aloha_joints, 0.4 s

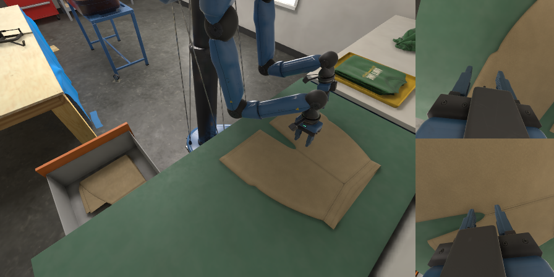R joints -8 9 113 -2 -114 -61, 494 -165 271, 16 -1 -99, 92 -37 15, 45. L joints -14 10 115 -3 -105 6, 524 114 294, 33 -4 -94, -11 -99 0, 56. Torso joints 617. Base. Camera 396 -835 970, -32 52 -79, 86 51 -2
[-0.247, 0.174, 2.004, -0.047, -1.840, 0.113, 0.60, -0.138, 0.163, 1.975, -0.037, -1.985, -1.066, 0.48, 0.617, 0.000, 0.000, 0.000]

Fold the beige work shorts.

[-0.242, 0.155, 2.021, -0.035, -1.852, 0.086, 0.60, -0.152, 0.209, 1.921, -0.056, -1.938, -0.886, 0.63, 0.617, 0.000, 0.000, 0.000]
